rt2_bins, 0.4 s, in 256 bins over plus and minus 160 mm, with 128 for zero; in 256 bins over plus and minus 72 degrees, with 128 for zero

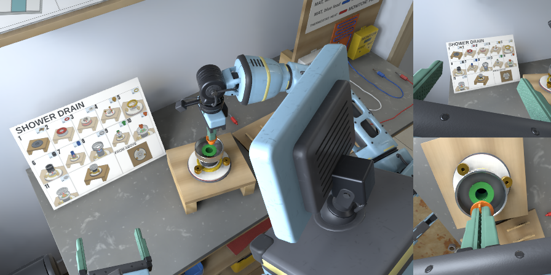R 557 -51 1067, -1 0 -100, 92 -40 0, 2. L 414 373 1180, 93 -36 -7, -36 -88 -29, 110. Base. Camera 18 448 1910, 49 -43 -76, -67 -74 -1

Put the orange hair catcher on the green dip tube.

0 131 133 122 128 128 128 255 128 128 128 128 128 128 0 128 128 128
